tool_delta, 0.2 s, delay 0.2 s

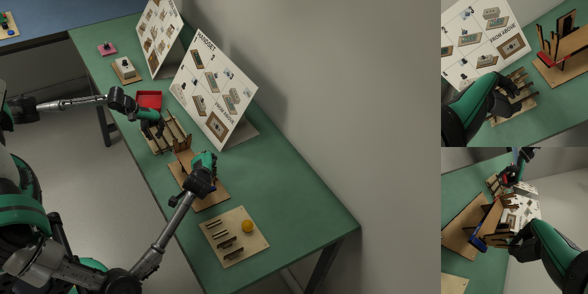R 13 1104 865, 52 76 39, -44 -15 89, 0, tips 15 39 124, 17 53 125, 7 45 63, -10 42 56, -22 42 51. L -207 1197 1102, 8 98 -17, -88 -1 -48, 14, tips 15 -32 125, 23 -61 125, 6 -61 125, -10 -40 66, -22 -39 60. Base. Camera 1266, 3 75 66, 100 -4 0

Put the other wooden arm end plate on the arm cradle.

R502501502501501500500t502511496i501489496m500500500r500500500l501499501 L500500500500500500501t500500500i501500500m500500500r500500500l500500500 B500500500
